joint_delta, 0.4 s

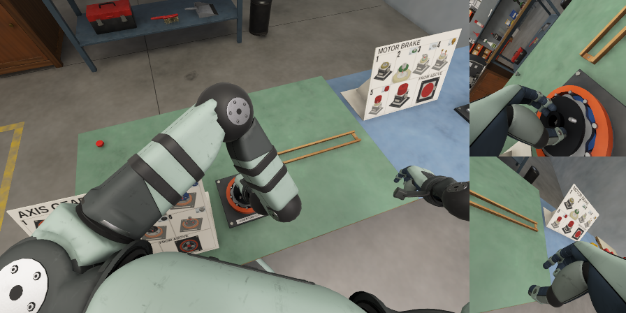R joints 148 31 -26 128 -10 24 -32, 421 -383 172, 1 0 -100, 98 -18 1, 20, tips 12 16 104, 13 62 105, 5 36 62, -8 34 55. L joints 102 -23 48 108 78 12 78, 370 24 64, 0 0 -100, -80 -60 0, 27, tips 13 -18 105, 20 -57 105, 5 -59 105, -9 -36 47. Torso joints 799. Base. Head 12 60. Camera 119 11 715, 49 11 -87, 21 -98 0

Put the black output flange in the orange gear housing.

R500500500500500500500501t500500500i500499500m500500500r500500500 L500500500500500500500508t500504500i500494500m500495500r501502507 B500500500 E500500
